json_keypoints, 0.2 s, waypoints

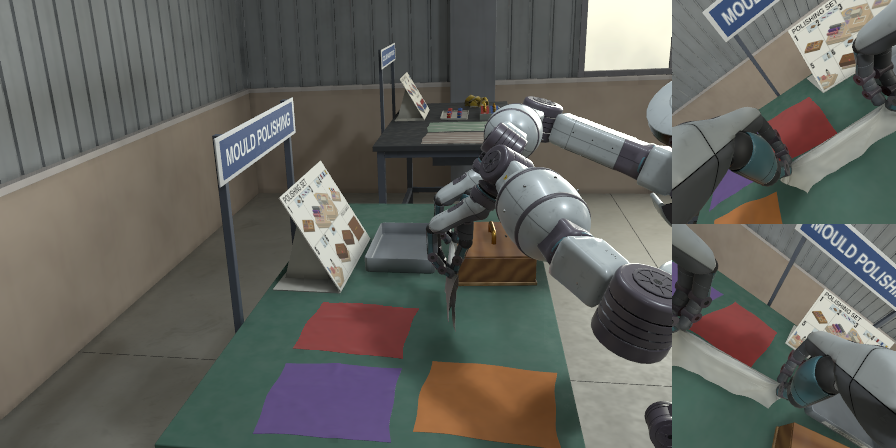R 698 -25 171, -1 -1 -100, 100 1 -1, 0, tips 24 57 152, 30 76 153, 6 60 154. L 696 181 172, -2 0 -100, -100 -1 2, 0, tips 22 -53 153, 29 -66 153, 6 -61 154. Base. Camera 628 1549 733, 22 -92 -31, -98 -21 -6
{"right": {"points": [698.8, -23.5, 291.0, 687.5, -25.1, 171.2, 707.5, -25.0, 170.9], "thumb": [24.0, 57.3, 152.0], "index": [30.4, 76.4, 153.1], "middle": [6.4, 60.3, 153.8]}, "left": {"points": [698.5, 181.6, 292.3, 686.5, 181.1, 172.5, 706.5, 181.4, 172.2], "thumb": [22.1, -53.4, 152.8], "index": [29.3, -66.2, 152.9], "middle": [5.5, -60.8, 154.5]}, "base": [0.0, 0.0, 0.000]}

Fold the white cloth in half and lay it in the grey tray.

{"right": {"points": [728.5, -39.4, 296.0, 717.8, -41.0, 176.1, 738.0, -40.8, 176.0], "thumb": [23.7, 76.0, 143.4], "index": [29.8, 67.6, 150.4], "middle": [6.5, 53.7, 150.3]}, "left": {"points": [728.8, 165.1, 297.3, 717.7, 164.5, 177.4, 737.7, 164.8, 177.2], "thumb": [23.8, -75.5, 143.5], "index": [29.0, -55.9, 148.6], "middle": [6.5, -52.7, 150.4]}, "base": [0.1, 0.0, 0.000]}
